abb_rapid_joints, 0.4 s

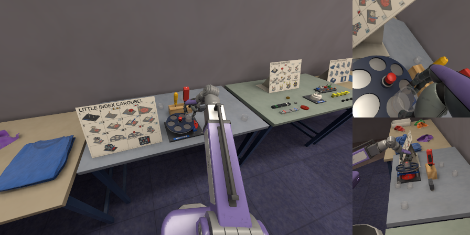R joints 6 109 65 27 -83 -45, 636 32 136, 1 1 -100, 74 67 1, 41, tips 15 17 122, 23 75 123, 6 73 123, -8 29 69, -17 31 61. Torso joints 507. Base. Camera 39 164 644, 74 -6 -67, -8 -100 0
MoveAbsJ [6.2,109.1,64.8,27.3,-82.9,-45.2], vmax, fine, tool0;
g_MoveTo 41.4;
Set_thumb [14.7,17.2,122.1];
Set_index [23.2,74.6,123.1];
Set_middle [5.7,72.6,122.7];
Set_ring [-8.1,29.1,69.0];
Set_little [-17.0,30.7,61.1];
Set_torso [507.2];
Set_base [0.0,0.0,0.0];

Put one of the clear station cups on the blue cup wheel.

MoveAbsJ [6.4,107.6,59.2,27.3,-81.7,-46.1], vmax, fine, tool0;
g_MoveTo 26.8;
Set_thumb [14.7,22.7,121.6];
Set_index [23.6,72.3,122.7];
Set_middle [6.7,70.6,122.7];
Set_ring [-8.3,29.0,67.9];
Set_little [-16.7,31.4,62.5];
